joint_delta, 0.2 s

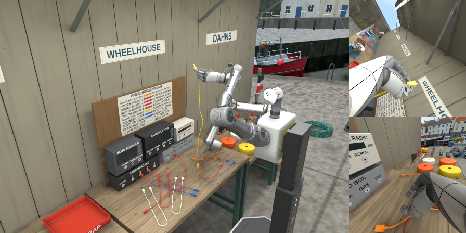R joints 107 -1 -118 82 -104 85 22, 571 64 85, 63 10 -77, 17 -99 1, 16, tips 15 28 134, 16 74 135, 7 47 80, -11 43 71. L joints 153 94 -82 121 -132 107 -24, 439 369 849, 98 1 21, 1 -100 0, 1, tips 17 -38 133, 17 -63 134, 7 -48 67, -11 -46 60. Torso joints 784. Base. Camera -483 1583 1168, 63 -68 -38, -74 -67 -3

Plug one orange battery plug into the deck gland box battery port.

R471499521520377474452501t500500500i500499500m500500499r500500499 L500499500500500500501499t500463481i507537479r500501500 B500500500
